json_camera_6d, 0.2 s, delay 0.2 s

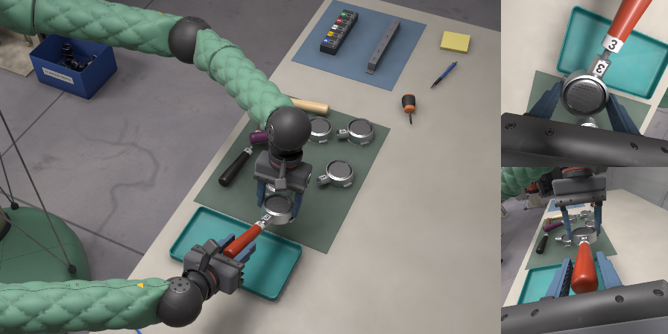R -20 155 1343, 52 -40 75, 85 29 -44, 39. L 60 83 1449, -8 76 64, -93 -29 23, 69. Camera 1291, -3 -64 -77
{"right": {"position": [-0.020, 0.155, 1.343], "rotation": [0.041, -0.869, -0.494, 0.853, 0.288, -0.435], "gripper": 0.039}, "left": {"position": [0.060, 0.083, 1.449], "rotation": [-0.358, 0.583, -0.730, -0.931, -0.286, 0.229], "gripper": 0.069}}

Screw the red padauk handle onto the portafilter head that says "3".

{"right": {"position": [-0.020, 0.156, 1.342], "rotation": [-0.674, -0.735, 0.073, 0.524, -0.545, -0.654], "gripper": 0.039}, "left": {"position": [0.060, 0.083, 1.448], "rotation": [-0.357, 0.580, -0.732, -0.931, -0.287, 0.227], "gripper": 0.059}}
